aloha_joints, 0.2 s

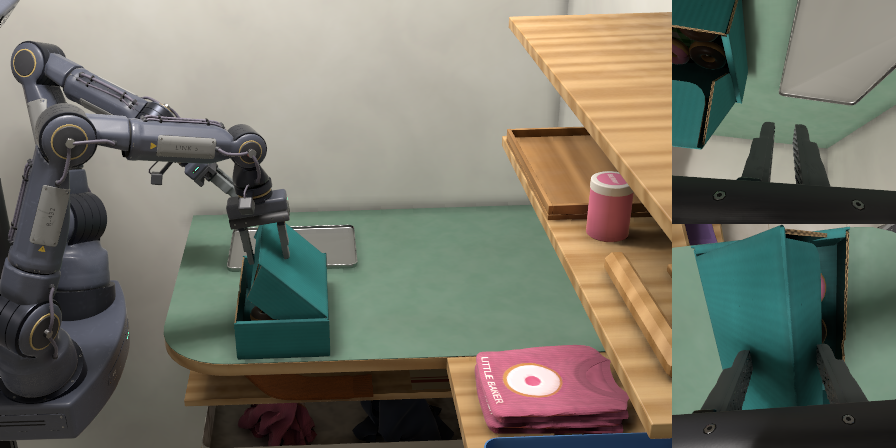R joints -57 37 -41 80 2 70 -70, 489 -31 168, 14 0 -99, -99 -1 -14, 56. L joints -29 -12 -6 128 -56 40 56, 412 203 196, 70 3 -72, -7 100 -2, 16. Torso joints 394. Base. Camera 605 -1617 1000, 1 90 -44, 100 -2 -2
[-0.503, -0.215, -0.105, 2.227, -0.984, 0.706, 0.972, 0.15, -0.996, 0.646, -0.713, 1.405, 0.028, 1.222, -1.220, 0.51, 0.394, 0.000, 0.000, 0.000]

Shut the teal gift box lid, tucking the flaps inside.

[-0.503, -0.215, -0.105, 2.226, -0.984, 0.706, 0.972, 0.15, -1.108, 0.582, -0.759, 1.607, -0.051, 0.977, -1.141, 0.51, 0.394, 0.000, 0.000, 0.000]
